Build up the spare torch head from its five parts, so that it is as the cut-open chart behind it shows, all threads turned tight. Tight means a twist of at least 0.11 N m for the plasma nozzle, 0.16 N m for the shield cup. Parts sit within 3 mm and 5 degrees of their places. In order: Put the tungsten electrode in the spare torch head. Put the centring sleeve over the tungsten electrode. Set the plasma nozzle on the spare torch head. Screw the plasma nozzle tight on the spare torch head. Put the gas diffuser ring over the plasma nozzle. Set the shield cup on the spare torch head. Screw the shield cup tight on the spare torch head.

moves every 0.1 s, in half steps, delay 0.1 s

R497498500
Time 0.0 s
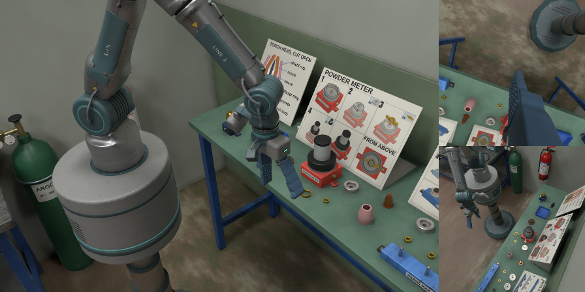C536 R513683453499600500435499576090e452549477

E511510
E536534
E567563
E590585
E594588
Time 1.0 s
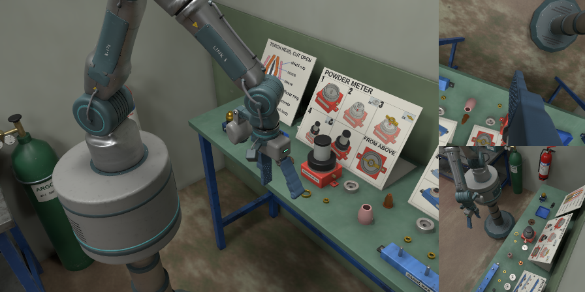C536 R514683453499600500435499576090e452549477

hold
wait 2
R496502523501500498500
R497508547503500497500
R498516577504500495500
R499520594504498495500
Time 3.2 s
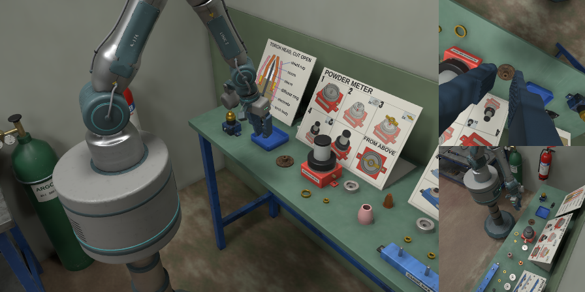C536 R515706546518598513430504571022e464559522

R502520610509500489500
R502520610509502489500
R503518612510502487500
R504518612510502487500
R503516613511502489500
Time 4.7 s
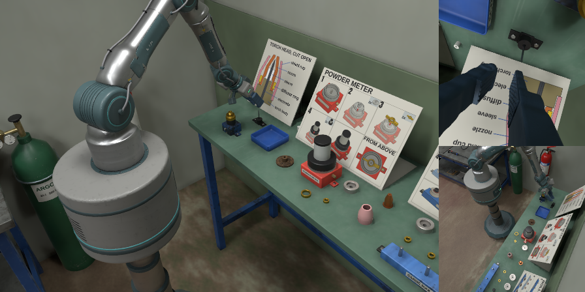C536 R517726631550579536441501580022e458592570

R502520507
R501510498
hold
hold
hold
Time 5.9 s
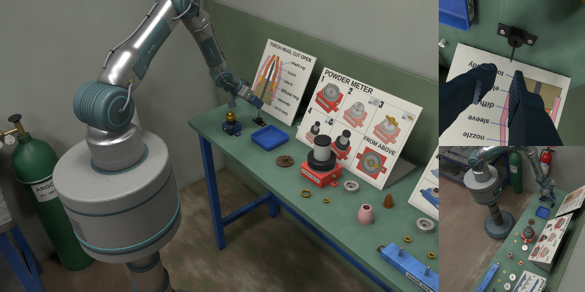C536 R518731633551577537441500581022e459596572

R512504504
R522512511
R523524509500498500500
R514532505
R506536499501500498500
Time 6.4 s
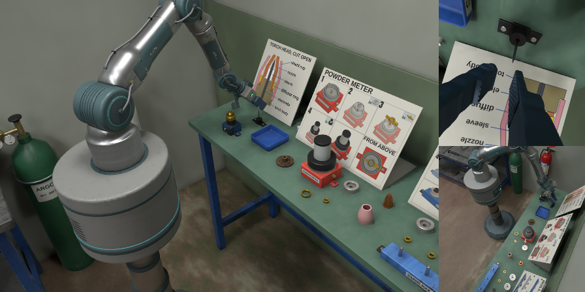C536 R522735635551577538440500580022e462602573

R500534497
R499526494
R502514494
R502506494
hold
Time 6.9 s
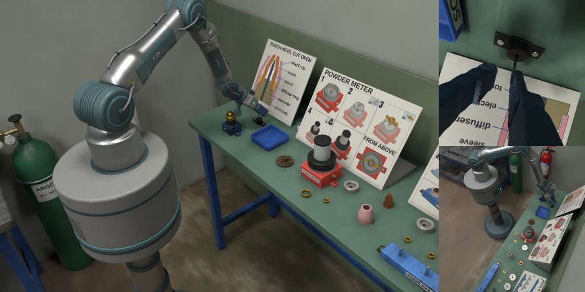C536 R522743635552577538440501580022e463608575

hold
R500496497500500500478
hold
hold
hold
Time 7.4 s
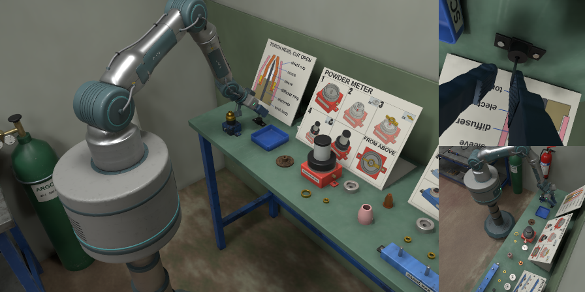C536 R522743635552577538440501580006e463608575

hold
hold
hold
hold
R500484497
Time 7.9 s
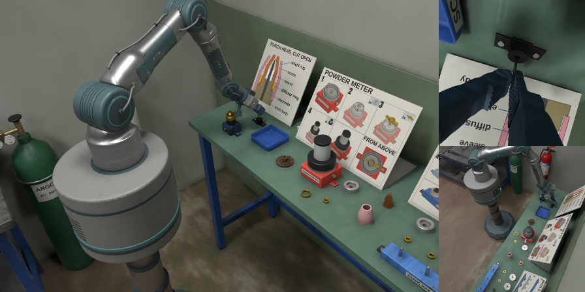C536 R522743635552577538441501580003e463608575

R500472497
R498464496
R496462495
R482450491498494499500
R460440483497488500500
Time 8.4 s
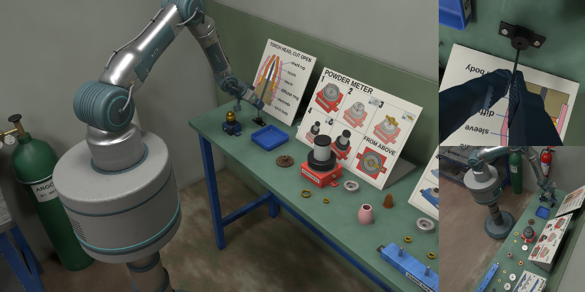C536 R521733634551577538439501579003e461599572

R437436477497480500500
R419442469498474499500
R411444468499472499500
R411448470500472503500
R420458472501474504500
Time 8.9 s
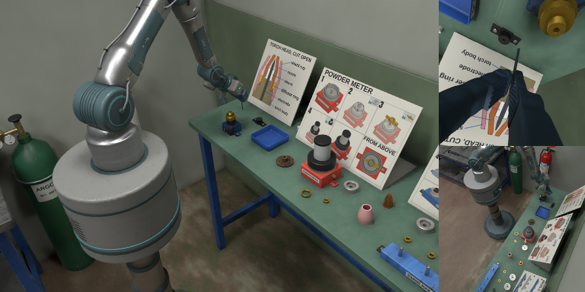C536 R500718627542577548423502564003e452580565

R433472477502478503500
R461494487502486503500
R487512495
R501516497
R502508499
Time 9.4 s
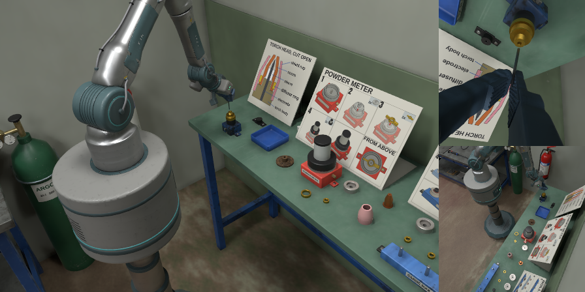C536 R491717625535577553416500555003e451577563

hold
hold
R499502496
R501506497501500502500
R502508499
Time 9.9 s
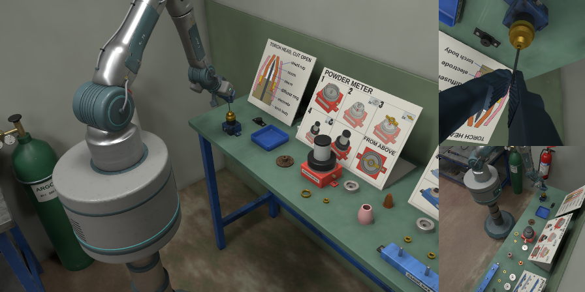C536 R491718625535577553416499555003e451578564

R501508497
R499506496
R498504497
R499504496
hold
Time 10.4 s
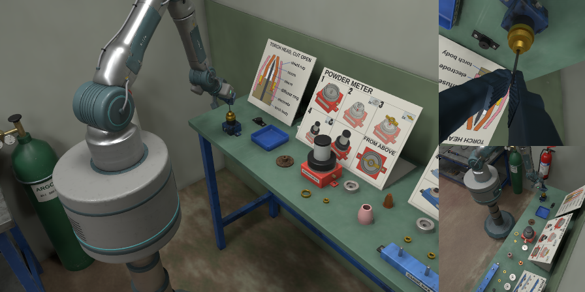C536 R491721625534577553416499555003e452580565

hold
hold
R499508498
R499520498
R501524497
R501522497
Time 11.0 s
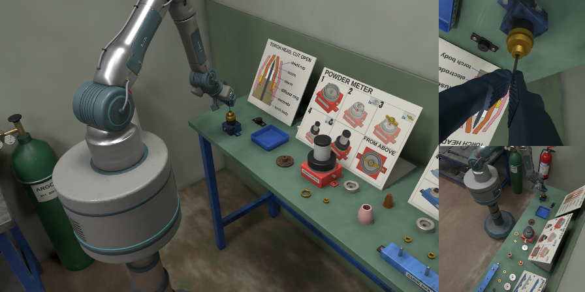C536 R491724625534577553416499555003e453583567

R499516496
R501510497
R501504497
hold
hold
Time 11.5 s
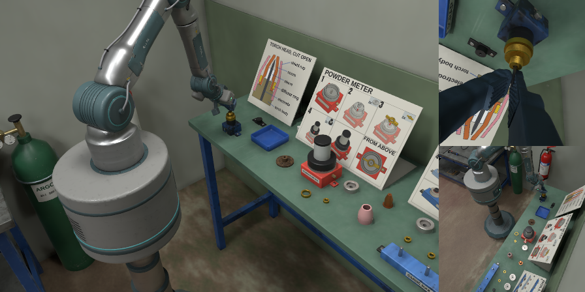C536 R491727625534577554416499555003e454585568

R499502496500500500513
hold
hold
hold
hold
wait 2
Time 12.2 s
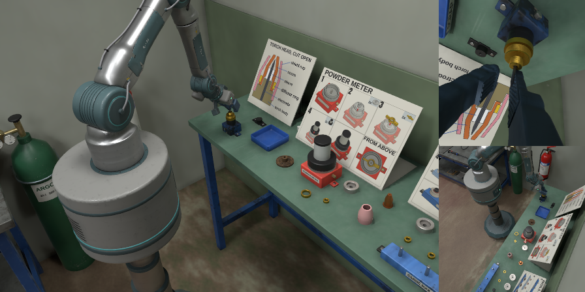C536 R491727625534577554416499555019e454585568

hold
R496482498
R499460498500502500500
R514432495502508499500
R535422491503516498500
R570446484505530497500
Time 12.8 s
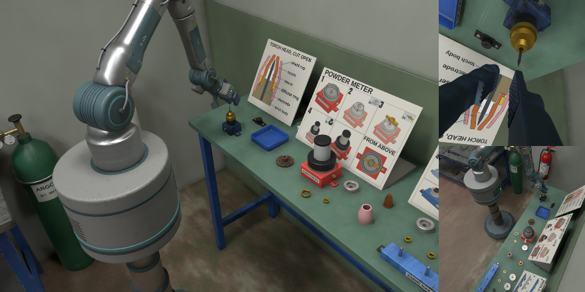C536 R495715624538576552420499560019e451576563

R601484477506542495500
R615512476508546491500
R617522475505544489500
R611528473504542488500
R608532472506542487500
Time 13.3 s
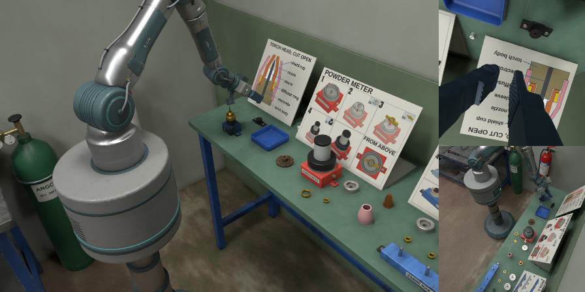C536 R524718619561570537449500586019e460585564

R606540473507540488500
R603546474507538490500
R592554478507534492500
R575560481509528492500
R552556489506516493500
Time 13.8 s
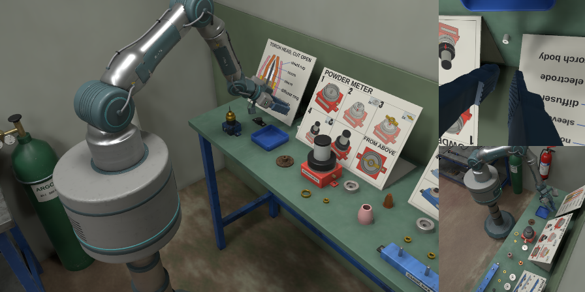C536 R550731613575563518479496598019e471606568

R531542495503506496500
R516524498
R506510499
hold
R500498498
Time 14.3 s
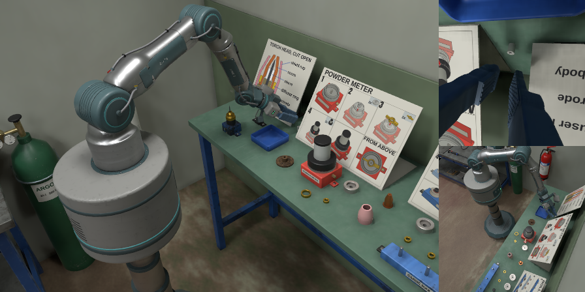C536 R555738613577562517482495598019e473614568

hold
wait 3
R496498500
hold
hold
hold
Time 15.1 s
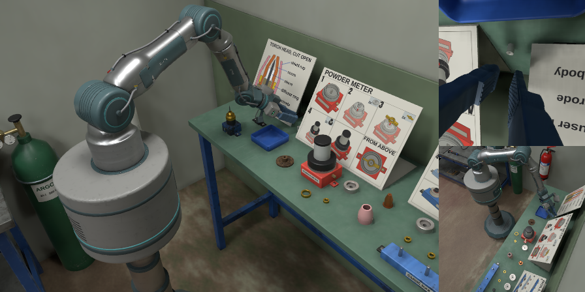C536 R554738613577562517482495598019e473614568

R510512499500500498500
R520528500498500498500
R524536501498500498500
R524532503
R520530501
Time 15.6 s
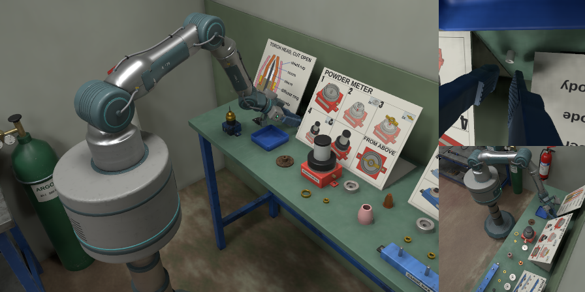C536 R559746614578561516482497598019e476623569

R516526500
R512518498
R508508497
R502502496
hold
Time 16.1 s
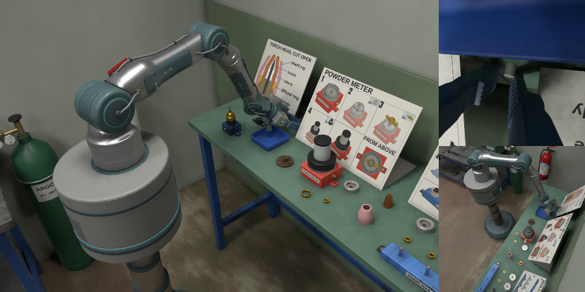C536 R563751614578561517482496598019e478629568

R498498498
R498498498500500498481
hold
hold
hold
hold
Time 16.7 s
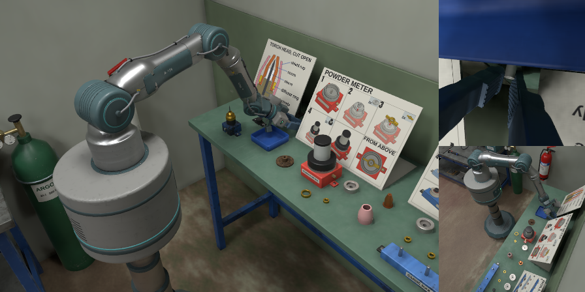C536 R563751614578560517482497598012e477629568

hold
R488482496
R478466495
R471456492
R469452490
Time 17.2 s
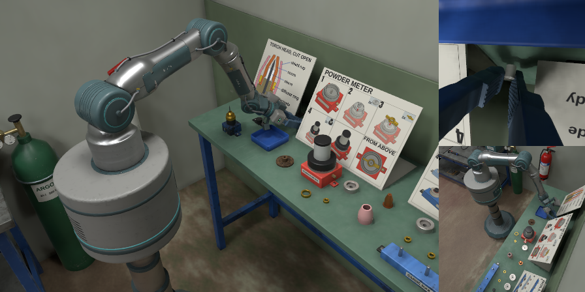C536 R559745613578560517481496598012e476622569

R467444488
R466434485
R462420481
R459410476
R453408476498496500500
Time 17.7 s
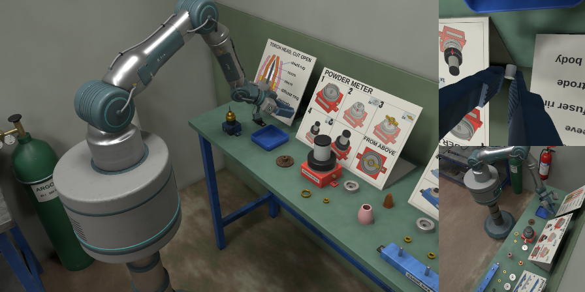C536 R549726609578560517481496598012e470601566

R442416482496490499500
R425438501494478499500
R409462518493468497500
R399482530493460496500
R396494535496456499500
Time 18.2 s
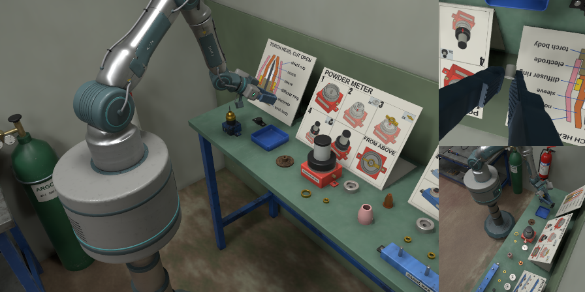C536 R528712611574560532459502591012e459584564

R396498537497454501500
R396500538501454503500
R394500537502454504500
R395500537503456505500
R407506532506460506500
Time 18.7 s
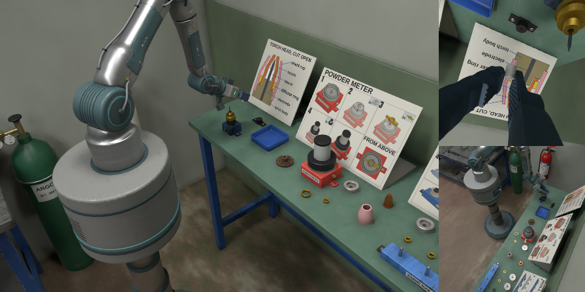C536 R500712621554561558426501567012e452580565

R425514524505468506500
R456520512504482505500
R485520504501492502500
R499514498
R500506497
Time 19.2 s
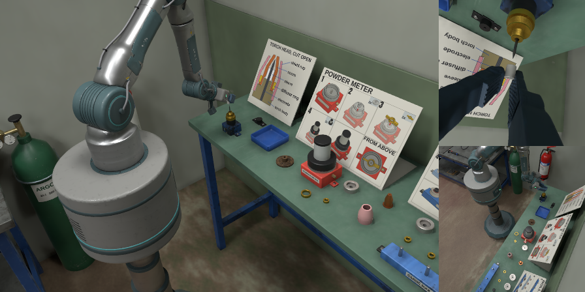C536 R490717625543561567417498555012e453584568

hold
R500498497
R500498497
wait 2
R500506497500500503500
R502514499499500506500
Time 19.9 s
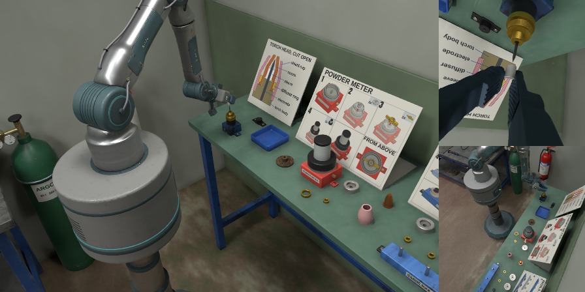C536 R490718625543561567417498555012e453584568

R502518499499500506500
R500520500
R499524498
R498524497
R499520496
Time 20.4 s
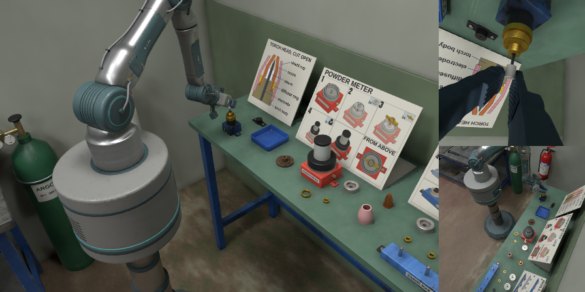C536 R490724626541563567417495555012e456590570

R500514497
R500506497
hold
hold
R499502496500500500510
R499502496500500500507
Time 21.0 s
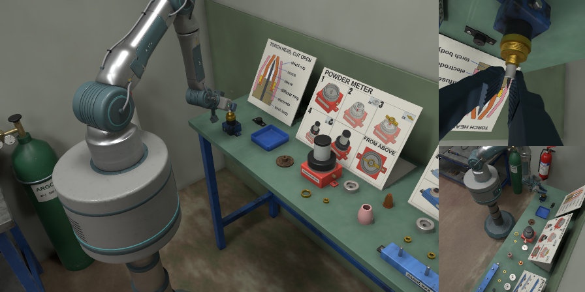C536 R490727626541562567417495555012e456592571

hold
hold
hold
hold
hold
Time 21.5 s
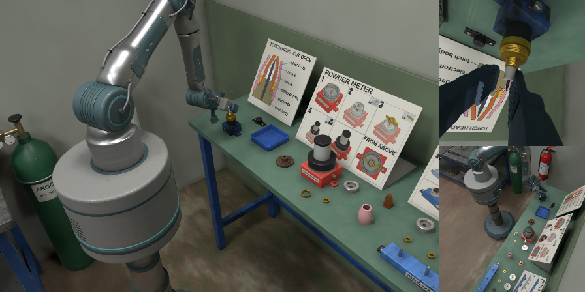C536 R490727625541562567417496555019e456592571

hold
hold
R497478500
R496454501
R496426498
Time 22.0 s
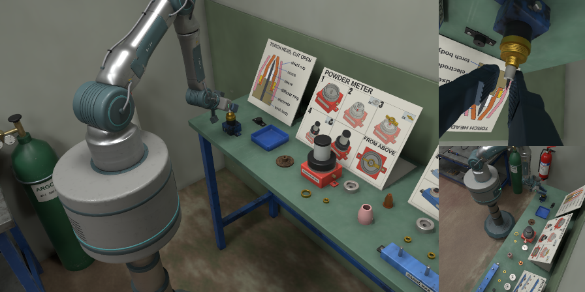C536 R490724626541562567417496555019e455588570

R503408490500502500500
R523410470496508501500
R543428447493514500500
R560458430490518500500
R570486418487520500500
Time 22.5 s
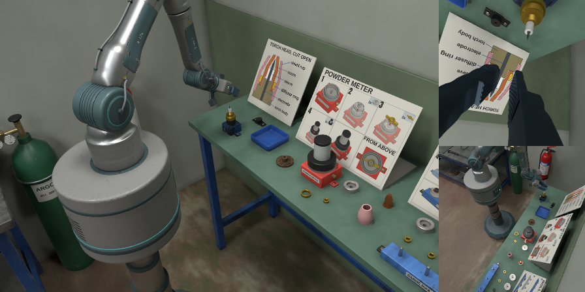C536 R496704618545565561421497561019e451570556

R572498412487522500500
R574500411489524499500
R573500411489526500500
R573500411490526501500
R573498412492526500500
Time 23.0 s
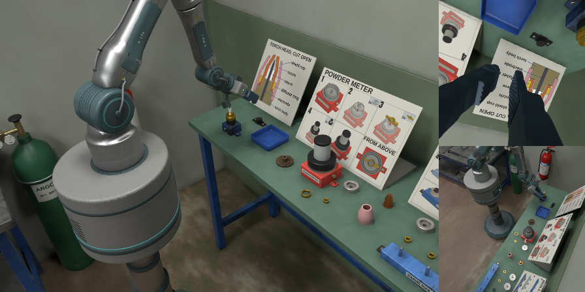C536 R516704595556571543435504576019e459567545

R572498412492524501523
R569498412493524502500
R569498412493524502500
R571498413494526501500
R571498413494526501500
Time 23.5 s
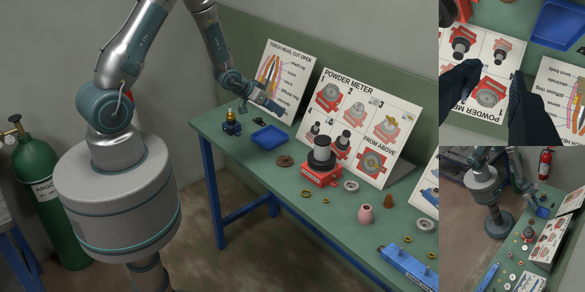C536 R535704572562574526453508588042e467567535

R570498411496524502500
R569498412497522501500
R570498414497522501500
R570498415497522501500
R568498415500522500500
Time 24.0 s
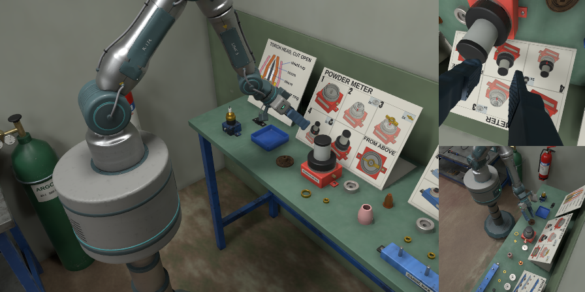C536 R555704548564576511473509596042e475569524

R565498415500522500500
R567496415500520500500
R567498416502520500500
R567498414502520498500
R567496416503518496500
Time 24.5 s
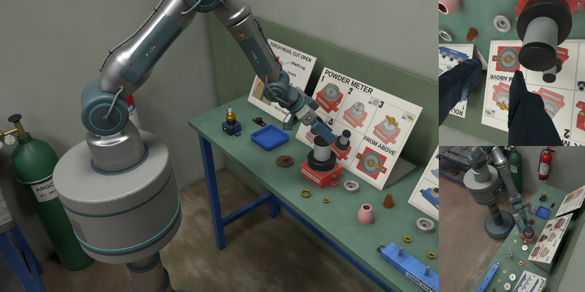C536 R574704525564577500491508599042e483574513

R567494418504516497500
R565496417504516496500
R566496417504516496500
R567500419504514496500
R570512428506512494500
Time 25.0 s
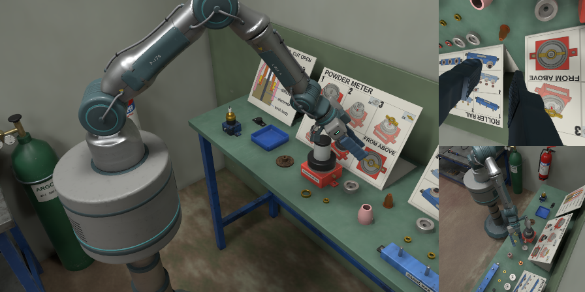C536 R593704502565576493507503600042e491582501

R569534442506510494500
R560560474502506496500
R549580504500504496500
R539590523
R532586524500500498500
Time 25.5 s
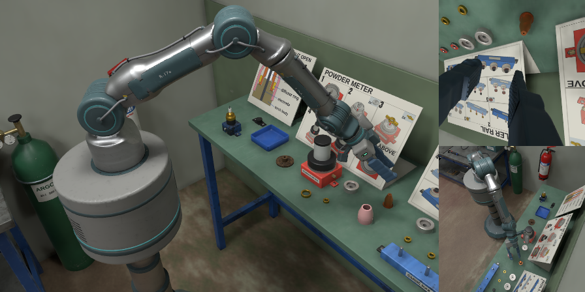C536 R610720494567574491514500599042e502604499

R519568518
R506546511
R499526506
R496512503
hold
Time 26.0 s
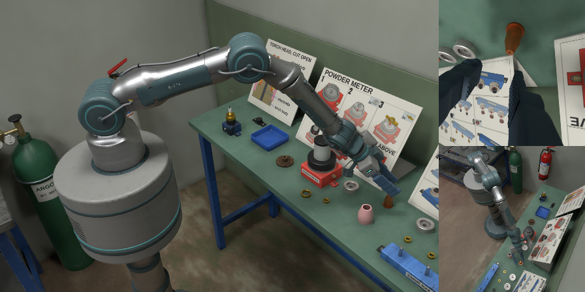C536 R615734497567574491514500599042e506616500

R494498501
hold
hold
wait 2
R492496499
R490496499
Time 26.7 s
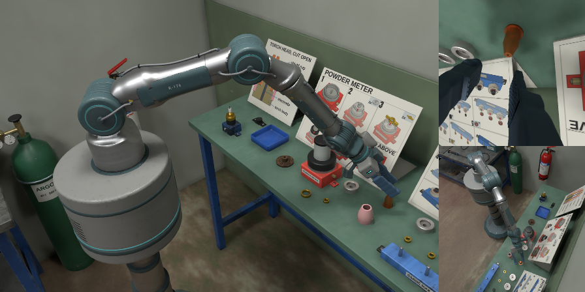C536 R615735497567574491513500599042e506616500

hold
hold
hold
R500514500
R506530499
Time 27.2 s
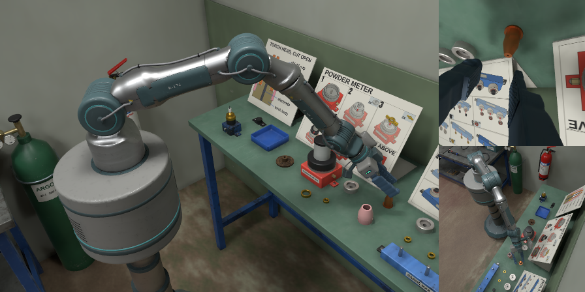C536 R614736497567574491513500599042e506617500

R504538499
R498538498
R494538499
R496536499
R496528499
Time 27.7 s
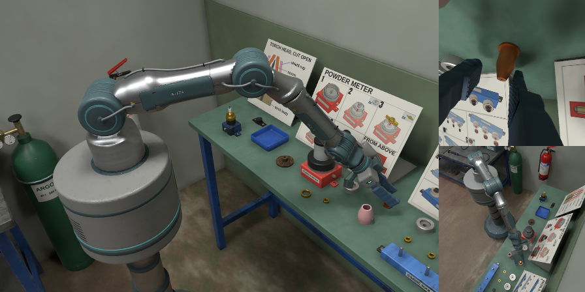C536 R615747497567574491513500599042e508628500

R495516495
R493506495
hold
hold
R494496501500498500460
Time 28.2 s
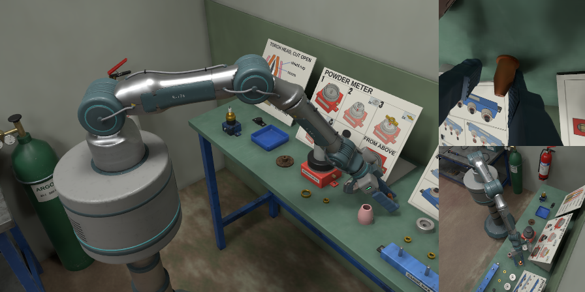C536 R616750496567574491513500599042e508630500

R494496501500498500460
R494496499500500500460
R494496499500500498460
hold
R494496499500500500500
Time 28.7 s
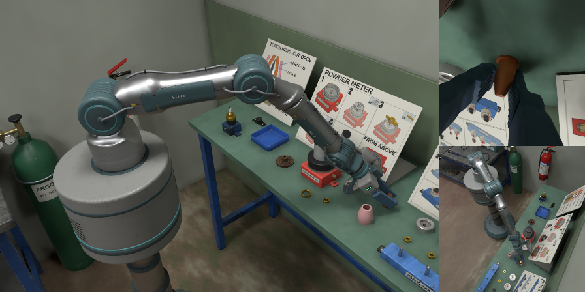C536 R615750496567573491513500599023e508630500

hold
hold
hold
R494476499
R492452501
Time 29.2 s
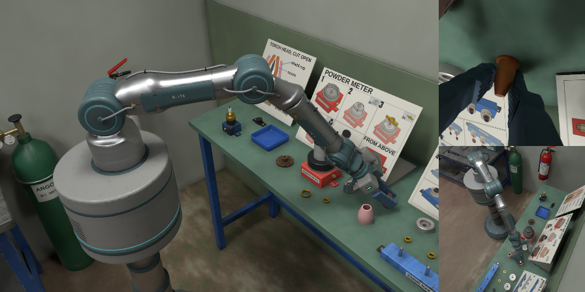C536 R616749496567574491513500599023e508629500

R481428507502500502500
R461418511503500506500
R438416521505502507500
R421424529509506509500
R410436534509508509500
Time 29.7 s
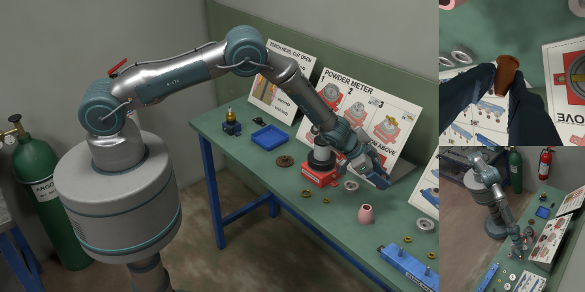C536 R605729501564577493515496599023e503605502

R405444536508506509500
R402450539504504507500
R400454539501504506500
R399458543501502506500
R400460547501498506500
